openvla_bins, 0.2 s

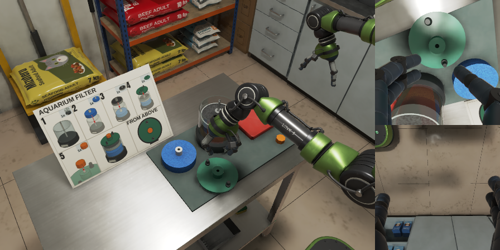R 543 -211 1315, 0 67 74, -65 -56 51, 126, tips 0 -75 146, 12 74 147, -12 74 147. L 105 81 1018, -1 67 74, -98 13 -12, 43, tips 0 31 146, 12 -30 147, -12 -30 147. Base. Camera 966, 0 -67 -74

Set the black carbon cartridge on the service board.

128 128 128 128 128 128 255 128 128 128 128 128 128 128 128 128 128 100 111 128 128 128 87 128 128 128 128 128 128 128 128 128 128 128 128
